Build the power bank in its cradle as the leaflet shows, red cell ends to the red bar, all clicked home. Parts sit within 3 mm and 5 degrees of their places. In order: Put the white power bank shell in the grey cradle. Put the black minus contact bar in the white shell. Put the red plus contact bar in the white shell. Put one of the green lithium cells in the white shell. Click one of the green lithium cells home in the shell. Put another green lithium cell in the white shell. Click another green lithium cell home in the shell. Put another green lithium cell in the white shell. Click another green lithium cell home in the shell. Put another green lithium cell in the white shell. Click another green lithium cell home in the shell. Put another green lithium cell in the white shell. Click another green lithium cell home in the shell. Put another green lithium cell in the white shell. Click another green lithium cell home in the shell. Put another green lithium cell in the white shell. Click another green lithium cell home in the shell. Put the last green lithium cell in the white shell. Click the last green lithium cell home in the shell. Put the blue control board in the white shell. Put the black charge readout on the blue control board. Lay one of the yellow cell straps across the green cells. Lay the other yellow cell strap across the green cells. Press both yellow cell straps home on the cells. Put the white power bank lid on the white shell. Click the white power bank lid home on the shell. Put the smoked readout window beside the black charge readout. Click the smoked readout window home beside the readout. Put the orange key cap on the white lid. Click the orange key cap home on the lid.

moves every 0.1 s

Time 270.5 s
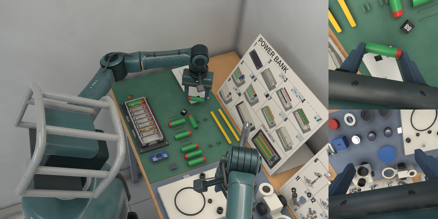C549 R538715355500600500464500593110e521674283 L527767497500600500404500528064e452722494

L460499497499549501500
L460499497499549501500
L459499497500549501500
L459499497500549501500
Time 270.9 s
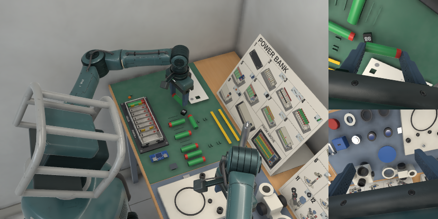C549 R538715355500600500464500593110e521674283 L510766496500600500447500585064e435723498

L459501497499549501500
L460501497499549501500
L460501497500549501500
L460501497500549501500
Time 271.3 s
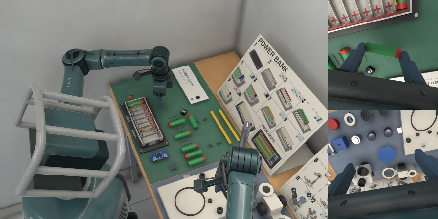C549 R538715355500600500464500593110e521674283 L492767494500600500517500599064e418722498

L461501497500549500500
L463501497499549500500
L468501498500546501500
L475501498500541501500
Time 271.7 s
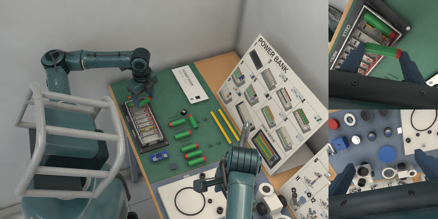C549 R538715355500600500464500593110e521674283 L477767493500600500577500564064e402720495

L482501499500530501500
L488500499500518500500
L494500499500509500500
L498500500
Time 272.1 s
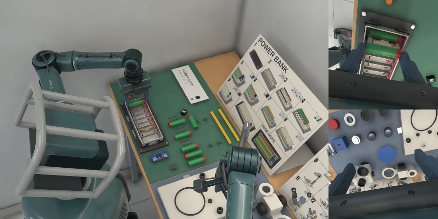C549 R538715355500600500464500593110e521674283 L471768492500600500593500537064e396719493

hold
hold
L500504500
L500509500
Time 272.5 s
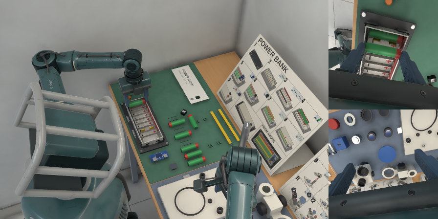C549 R538715355500600500464500593110e521674283 L471768492500600500593500537064e397719493

L500509500
L500506499
L500504499
L500503500500500500510
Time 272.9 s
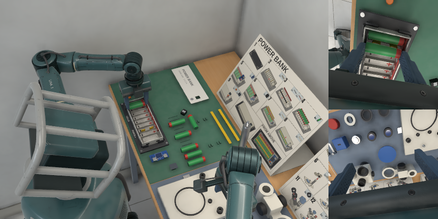C549 R538715355500600500464500593110e521674283 L471771492500600500593500537064e396719493

L500502500500500500509
hold
L500500500
L500499500
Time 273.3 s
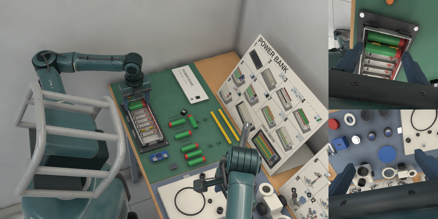C549 R538715355500600500464500593110e521674283 L471772492500600500593500537073e396719493

L500496500
L500494500
hold
L501499500
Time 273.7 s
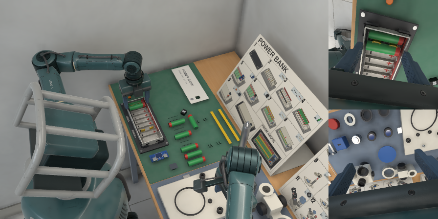C549 R538715355500600500464500593110e521674283 L471770492500600500593500537073e396719493

L501500500500500500476
hold
hold
hold
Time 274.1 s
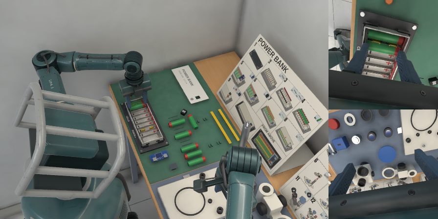C549 R538715355500600500464500593110e521674283 L471770492500600500593500537049e397719493

hold
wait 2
L499503500
L499506500
L500507500
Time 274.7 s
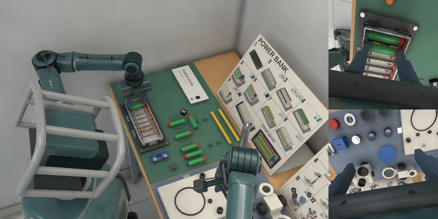C549 R538715355500600500464500593110e521674283 L471771492500600500593500537049e396719493

L500508500
L500509500
L500509500
L500508500
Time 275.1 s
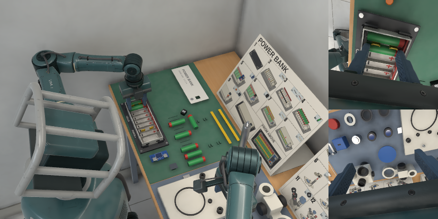C549 R538715355500600500464500593110e521674283 L471773492500600500593500537049e396719493

hold
L500508499
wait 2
L500500499
L502493499
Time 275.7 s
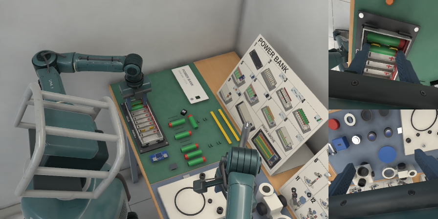C549 R538715355500600500464500593110e521674283 L471773492499600500593500537049e397719493

L512489495
L522490490500500500527
L535494484
Re501500500 L544497481e547504511
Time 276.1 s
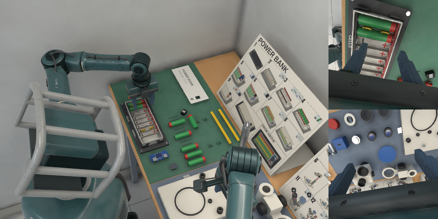C549 R538715355500600500464500593110e521674283 L480769488499600500593501537061e406721496

L549499478
L549499479500499499500
L545501479
L539501482
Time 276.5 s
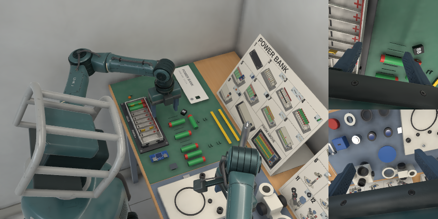C549 R538715355500600500464500593110e521674283 L501769480499600500593501538076e429722499

L529501487
L519500492
L510500496
hold
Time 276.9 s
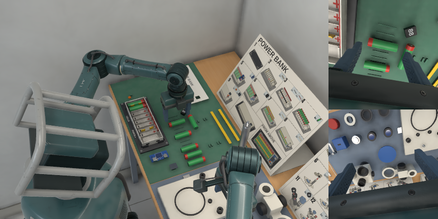C549 R538715355500600500464500593110e521674283 L510769475499600500593501538076e439723498

hold
hold
L499509499
L499517498500501500500
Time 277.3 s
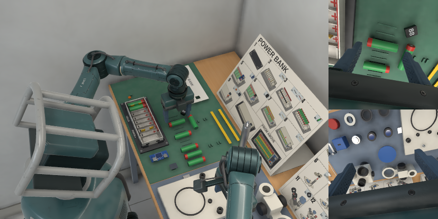C549 R538715355500600500464500593110e521674283 L510771475500600500593500538076e439723498

L499518499
L500514499
L500508500
L500504500500500500479
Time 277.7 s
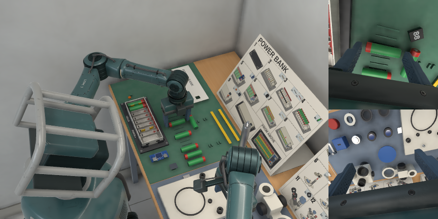C549 R538715355500600500464500593110e521674283 L510776475500600500593500537076e438725498

hold
hold
hold
L500498500
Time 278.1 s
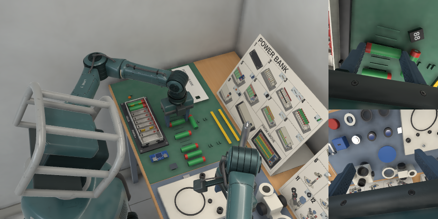C549 R538715355500600500464500593110e521674283 L510776475500600500593500537064e438725498

L500491500
L500483500500498500500
L498482500500490500500
L495486502500480500500
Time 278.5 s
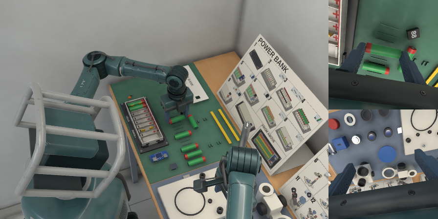C549 R538715355500600500464500593110e521674283 L509770475500600500589500546064e438724498

L490490504500468500500
L485491505500458500500
L481494507500453500500e481495502
L478496508500451500500e477494502
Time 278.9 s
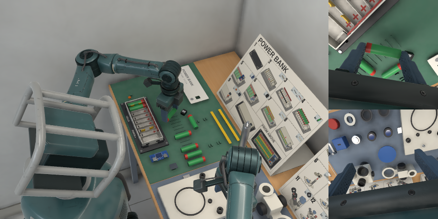C549 R538715355500600500464500593110e521674283 L502767478500600500545500589064e432723498

L477498508499450500500
L476499508499450500500
L476499509500451500500
L475500509500451500500
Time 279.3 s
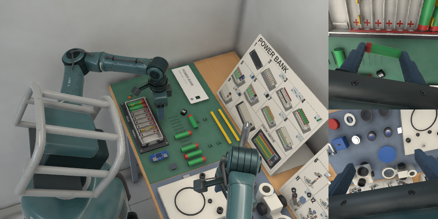C549 R538715355500600500464500593110e521674283 L492767481500600500474500597064e421721499

L475500509500450500500
L476501508500450500500
L477501508500450501500
L479501508499451501500
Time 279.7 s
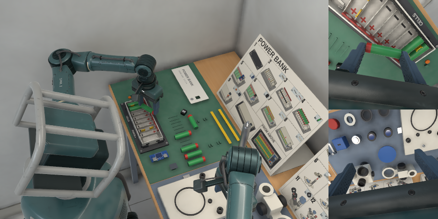C549 R538715355500600500464500593110e521674283 L482767485500600500416500554064e409720497

L481501507500451500500
L484501506500451500500
L487501504500453500500
L489501504500458500500
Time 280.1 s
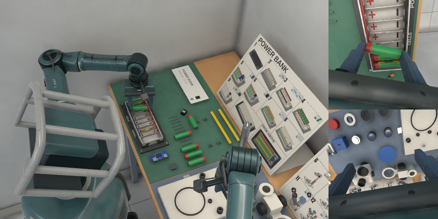C549 R538715355500600500464500593110e521674283 L475768487500600500401500487064e402719495

L492500503500469500500
L495500502500482500500
L497500501500492500500
L499500500
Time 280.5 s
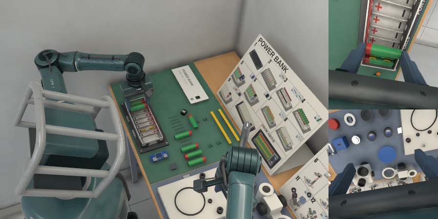C549 R538715355500600500464500593110e521674283 L473768488500600500407500463064e399719494

hold
L500500500500500500500
L500501500
L500505499
L501508499
